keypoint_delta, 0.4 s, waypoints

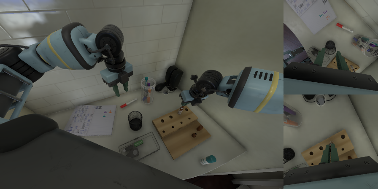R 243 435 323, -4 97 24, 99 0 16, 5. L -91 308 298, -1 100 0, 71 1 70, 36. Base. Head 19 48. Camera 572, 0 74 67, 100 0 0

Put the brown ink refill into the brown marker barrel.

R499520500481500498520500504 L500500500 B500500500 E499500
